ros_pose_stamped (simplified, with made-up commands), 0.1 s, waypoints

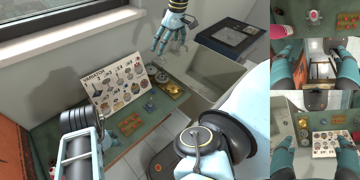R 411 -15 369, 0 0 -100, 0 100 0, 112, tips 19 -66 131, 19 66 131, -19 66 131, -19 -66 131. L 260 403 201, 0 0 -100, 0 -100 0, 112, tips 19 66 131, 19 -66 131, -19 -66 131, -19 66 131. Base. Camera 99 391 684, 50 -38 -78, -59 -80 1
right_pose: {position: {x: 0.4109, y: -0.0152, z: 0.3688}, orientation: {x: 0.000, y: -1.000, z: 0.001, w: 0.001}}
right_gripper: {position: 0.1117}
right_thumb: {thumb_x: 0.0186, thumb_y: -0.0659, thumb_z: 0.1312}
right_index: {index_x: 0.0186, index_y: 0.0657, index_z: 0.1312}
right_middle: {middle_x: -0.0186, middle_y: 0.0657, middle_z: 0.1312}
right_ring: {ring_x: -0.0186, ring_y: -0.0657, ring_z: 0.1312}
left_pose: {position: {x: 0.2604, y: 0.4035, z: 0.2015}, orientation: {x: -1.000, y: -0.002, z: 0.001, w: 0.001}}
left_gripper: {position: 0.1117}
left_thumb: {thumb_x: 0.0186, thumb_y: 0.0661, thumb_z: 0.1310}
left_index: {index_x: 0.0186, index_y: -0.0661, index_z: 0.1310}
left_middle: {middle_x: -0.0186, middle_y: -0.0661, middle_z: 0.1310}
left_ring: {ring_x: -0.0186, ring_y: 0.0661, ring_z: 0.1310}
base: {forward: 0.0000, left: 0.0000, turn_left: 0.000}

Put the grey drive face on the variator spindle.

right_pose: {position: {x: 0.4131, y: -0.0292, z: 0.3588}, orientation: {x: 0.000, y: -1.000, z: 0.000, w: 0.001}}
right_gripper: {position: 0.1033}
right_thumb: {thumb_x: 0.0186, thumb_y: -0.0579, thumb_z: 0.1321}
right_index: {index_x: 0.0186, index_y: 0.0587, index_z: 0.1332}
right_middle: {middle_x: -0.0186, middle_y: 0.0587, middle_z: 0.1332}
right_ring: {ring_x: -0.0186, ring_y: -0.0587, ring_z: 0.1332}
left_pose: {position: {x: 0.2663, y: 0.4115, z: 0.1815}, orientation: {x: -1.000, y: 0.000, z: 0.000, w: 0.000}}
left_gripper: {position: 0.0977}
left_thumb: {thumb_x: 0.0186, thumb_y: 0.0541, thumb_z: 0.1311}
left_index: {index_x: 0.0186, index_y: -0.0541, index_z: 0.1310}
left_middle: {middle_x: -0.0186, middle_y: -0.0541, middle_z: 0.1310}
left_ring: {ring_x: -0.0186, ring_y: 0.0541, ring_z: 0.1310}
base: {forward: 0.0004, left: 0.0003, turn_left: 0.001}
